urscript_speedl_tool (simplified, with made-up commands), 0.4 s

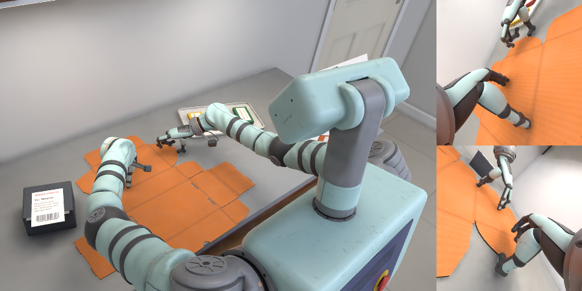R -79 858 993, -35 94 -5, -92 -35 -15, 34, tips 12 6 92, 13 70 91, 5 37 63. L -182 856 870, -1 100 3, 2 3 -100, 81, tips 13 10 103, 18 -89 104, 2 -90 105. Base. Camera 1669, 7 63 77, 99 -10 0

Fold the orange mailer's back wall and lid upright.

right: speedl(in_tool([0.002, 0.013, -0.031, -0.23, 0.00, 0.01]), a=5)
right: rq_move(197)
right: set_thumb([0.003, 0.006, -0.002])
right: set_index([0.000, 0.000, 0.000])
right: set_middle([0.000, 0.000, 0.000])
left: speedl(in_tool([0.000, 0.000, 0.000, 0.00, 0.00, 0.00]), a=5)
left: rq_move(0)
left: set_thumb([0.000, 0.000, 0.000])
left: set_index([0.000, 0.000, 0.000])
left: set_middle([0.003, -0.001, 0.000])
set_base([0.000, 0.000, 0.000])
